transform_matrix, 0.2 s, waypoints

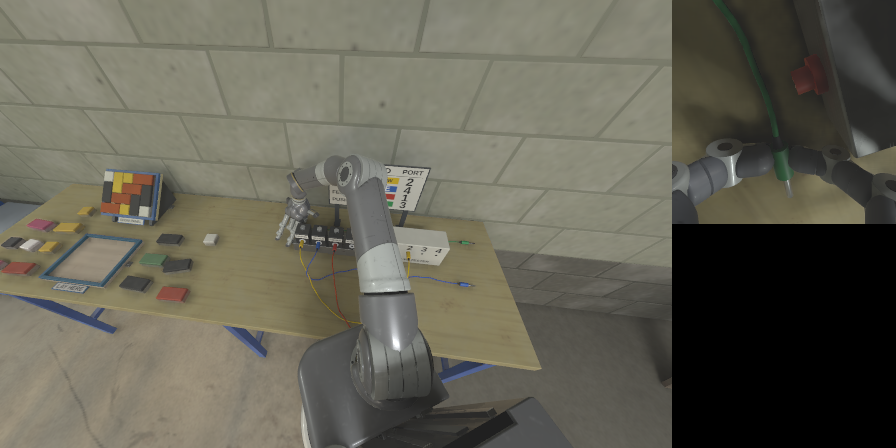R 743 58 4, 4 13 -99, -62 78 7, 9, tips 0 -20 155, 30 113 167, 0 13 158, -30 113 167. Base. Camera 14 130 833, 62 -23 -75, -34 -94 0
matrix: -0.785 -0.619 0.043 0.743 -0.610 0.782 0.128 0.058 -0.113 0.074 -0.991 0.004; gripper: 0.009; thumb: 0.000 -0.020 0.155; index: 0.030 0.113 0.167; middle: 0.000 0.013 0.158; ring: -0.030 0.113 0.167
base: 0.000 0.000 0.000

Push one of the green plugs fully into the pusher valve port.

matrix: -0.784 -0.619 0.045 0.743 -0.610 0.782 0.130 0.058 -0.115 0.074 -0.991 0.024; gripper: 0.000; thumb: 0.000 -0.005 0.149; index: 0.030 0.110 0.169; middle: 0.000 -0.010 0.145; ring: -0.030 0.108 0.170
base: 0.000 0.000 -0.001
